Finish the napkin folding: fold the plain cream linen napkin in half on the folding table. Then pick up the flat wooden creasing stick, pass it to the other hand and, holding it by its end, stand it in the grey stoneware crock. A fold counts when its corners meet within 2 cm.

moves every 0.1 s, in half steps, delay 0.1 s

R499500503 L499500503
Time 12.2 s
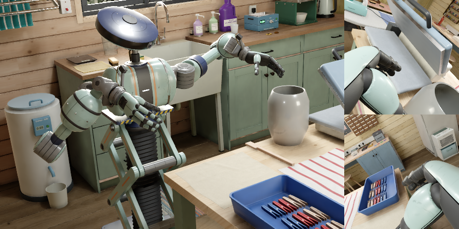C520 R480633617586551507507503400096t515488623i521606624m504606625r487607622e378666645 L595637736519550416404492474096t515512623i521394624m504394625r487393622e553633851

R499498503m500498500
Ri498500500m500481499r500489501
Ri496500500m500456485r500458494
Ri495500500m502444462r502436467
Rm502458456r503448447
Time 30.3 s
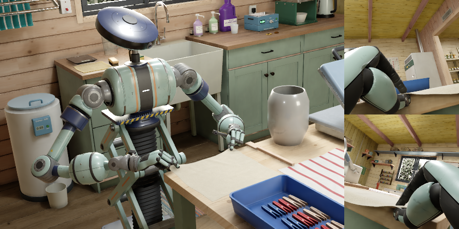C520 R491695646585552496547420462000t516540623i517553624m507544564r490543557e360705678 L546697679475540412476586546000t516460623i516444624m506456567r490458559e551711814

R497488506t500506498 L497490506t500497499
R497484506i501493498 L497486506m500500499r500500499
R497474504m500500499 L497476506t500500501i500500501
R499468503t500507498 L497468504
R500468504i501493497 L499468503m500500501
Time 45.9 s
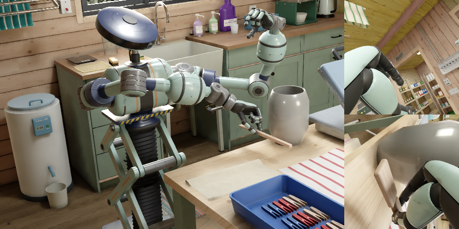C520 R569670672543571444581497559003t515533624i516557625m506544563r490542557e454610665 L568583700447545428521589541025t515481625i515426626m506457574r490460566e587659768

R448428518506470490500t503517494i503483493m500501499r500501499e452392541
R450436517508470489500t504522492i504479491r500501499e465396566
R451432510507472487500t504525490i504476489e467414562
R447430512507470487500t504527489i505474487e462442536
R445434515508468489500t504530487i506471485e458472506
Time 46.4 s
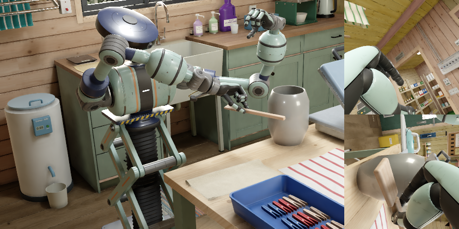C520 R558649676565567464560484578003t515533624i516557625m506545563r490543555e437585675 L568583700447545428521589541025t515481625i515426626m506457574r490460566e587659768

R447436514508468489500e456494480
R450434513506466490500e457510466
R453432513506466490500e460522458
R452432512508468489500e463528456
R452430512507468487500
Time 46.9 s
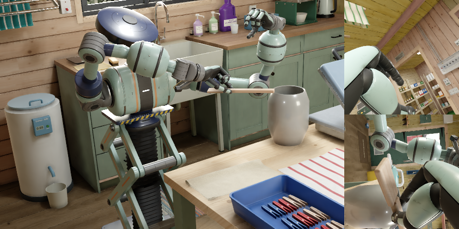C520 R543628680580560494528472592003t515533624i516557625m506545562r490543555e421584668 L568583700447545428521589541025t515481625i515426626m506457574r490460566e587659768

R452430512507466487500
R454430511507466487500
R456430512507468487500
R455430512507468487500
R456434512506470490500
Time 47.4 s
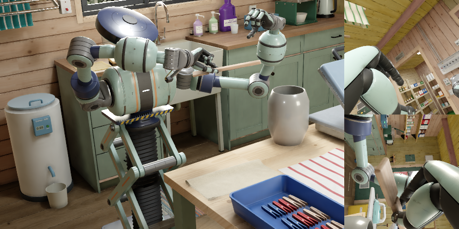C520 R530608684584549523494465594002t515533624i516557625m506545562r490543555e413586664 L568583700447545428521589541025t515481625i515426626m506457574r490460566e587659768

R460440510506472490500e516516487
R473458509504480491500t504528488i506473486
R484472508502488495500
R491486505502494499500t503522492i504478490
Rt502514496i503486495
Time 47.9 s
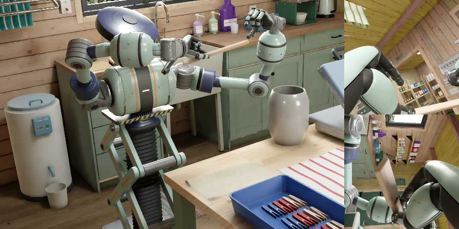C520 R525600685582545536480463591003t515533624i516557625m506545562r490543555e412587663 L568583700447545428521589541025t515481625i515426626m506457574r490460566e587659768

Rt502513496i502487495
hold
hold
hold
R498498505
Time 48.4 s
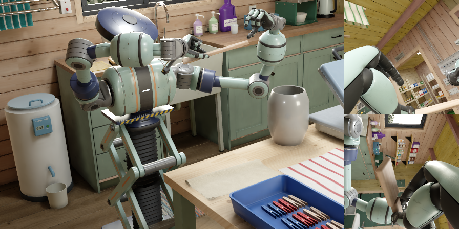C520 R525600685582545536480463591003t516533624i516557625m506545562r490543555e412587663 L568583700447545428521589541025t515481625i515426626m506457574r490460566e587659768

hold
R500496504
hold
hold
hold
L496506497
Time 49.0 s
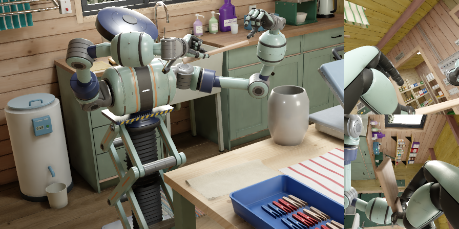C520 R525599686582545536480463591003t516533624i516557625m506545562r490543555e413587664 L568583700447545428521589541025t515481625i515426626m506457574r490460566e587659768

L493512490499502503500
L487522480501504506500
L483530473501504506500
L482530473500502504500
L482522478500502504500
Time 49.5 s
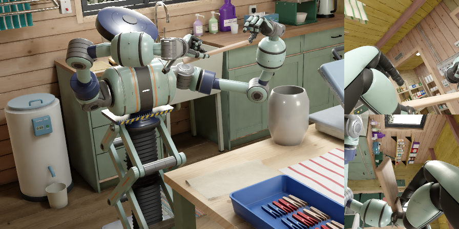C520 R525599686582545536480463591003t516533624i516557625m506545562r490543555e413587663 L565590694443543430518589541025t515481625i515426626m506457574r490460566e586665766

L482514482
L482512482t500497500i500502500
L484510486t500494500i500505500
L485508490t500494500i500505500
Lt500494500i500505500
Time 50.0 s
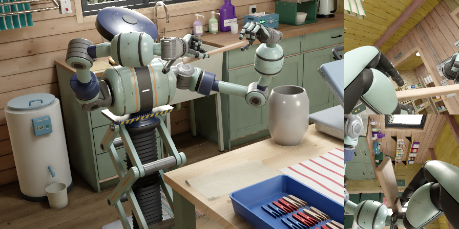C520 R525599686582545536480463591003t516533624i516557625m506545562r490543555e413587663 L561593688442543431517590541019t515477625i515429626m506457574r490460566e584668763

Lt500494500i500506500
L499498503t500494500i500506500
Lt500494500i500506500
Lt500495500i500506500
Lt500494500i500506500
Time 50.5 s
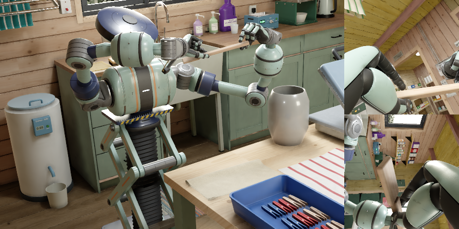C520 R525599686582545536480463591003t516533624i516557625m506545562r490543555e413587663 L560594688442543431517590541005t515468625i516438626m506457574r490460566e584668763

Lt500494500i500506500
Lt500494500i501506500
Rt500514496 Lt500493498i501507498m500500499
L497498504t502482493i503518493m500500497r500500497
Lt503472487i505528486
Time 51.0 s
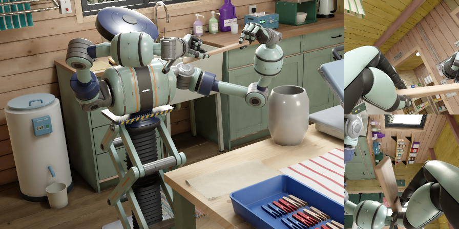C520 R525599686582545536480463591003t516533624i516557625m506545562r490543555e413587663 L560593688442543431517590541000t515464625i516442626m506457574r490460566e584668763

Lt504469485i506530485m501500497r500500497
Lt504468485i506531484m501500497r500500497
Lm500500497
Lm500500497r500500497
Lm500500497r500499497
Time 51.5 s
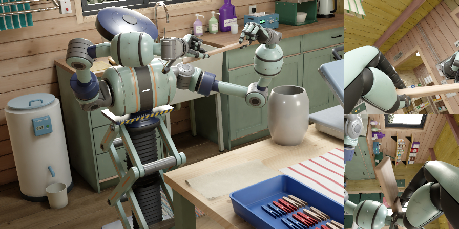C520 R525599686582545536480463591003t516533624i516557625m506545562r490543555e413587663 L560593688442543430517590541000t515464625i516442626m506456569r490460561e584668763

Lt502476490i504524490r500500498
Lt501491497i501508497m500500501r500500501
Lt500501500i499500500
Li499500500r500500502
Lt500501500i500500499
Li500500499
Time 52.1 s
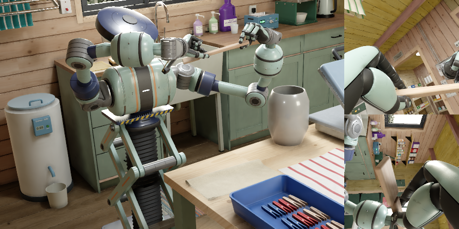C520 R525599686582545536480463591003t516533624i516557625m506545562r490543555e413587663 L560593688442543431517590541003t515466625i515440626m507456569r490459561e584668763

Lt500502499i500497499
Lt500506500i499493500m500500502r500500502
Lt500506500r500500503
Lt500503500i499497500m500501503r500500504
Li500501500m500500502
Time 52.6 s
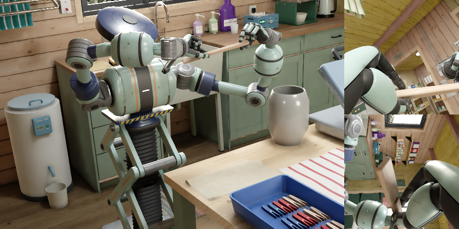C520 R525599686582545536480463591003t516533624i516557625m506545562r490543555e413587663 L560593688442543431517590541011t515471625i515434625m507456571r490460563e584668763

Lm500500502
Li500501500m500500502r500500501
L497496508
L497496511
L498496510
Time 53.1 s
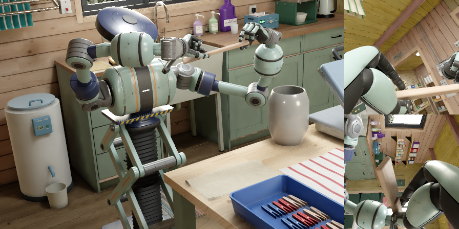C520 R525599686582545536480463591003t516533624i516557625m506545562r490543555e413587663 L560593689442543431517590541010t515471624i515436625m507457574r490460566e584668763

hold
hold
Lt500498500i500502500
Lt500495500i500505500
hold
Lt500495500i501505500
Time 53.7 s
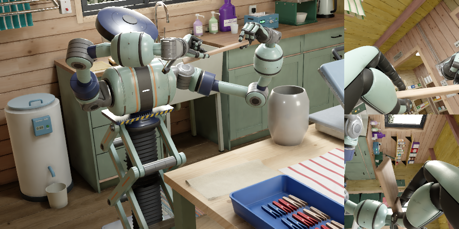C520 R525599686582545536480463591003t516533624i516557625m506545562r490543555e413587663 L560593689442543431517590541004t515467624i515440626m507457574r490460566e584668764

Lt500496500i501505500
Lt500500499
Lt501490496i502511496m500500499r500500499
Lt503478491i504521490m500500497r500500497
Lt504469486i505528485
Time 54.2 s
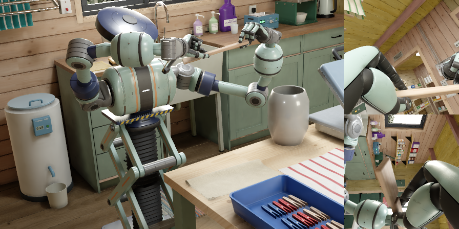C520 R525599686582545536480463591003t515533624i516557625m506545562r490543555e413587663 L560593689442543430517590541001t515466624i519443625m507457573r490460565e584668764

Li503527486m500500497r500500497
Rt501515495i503484494 Lm500500497r500500497
Rt501514496i503486495 Lm500500497
Lt506470487i505526487m500500497r500500497
Rt501515495i502484494
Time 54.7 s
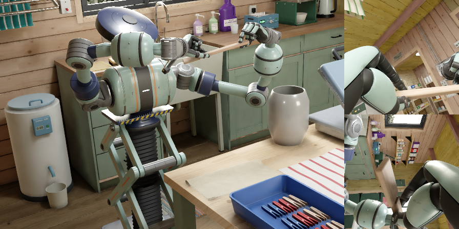C520 R525599686582544536480463591003t515533624i517558626m506545562r490543555e413587663 L560593689442543431517590541000t513465624i516444625m507457568r490459560e584668764

Rt501518493i502481492 Lt507470487m500500497r500499497
Rt501521492i503478490
Rt501513496i503486495 Lm500500497r500499498
Rt501515495i503484494
Rt501518494i502481492 Li505526487m500499498r500499499
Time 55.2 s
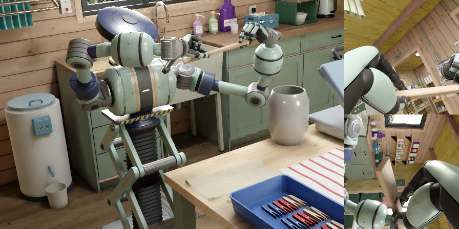C520 R525599686582544536480463591003t515533624i517558626m506545562r490543555e413587663 L560593689442543431517590541000t514465624i516444625m507456564r490458557e584668764

Rt501515495i502484494
Rt500505499i501495499
Rt500499500i501500500
Ri500501500
Rt500499500
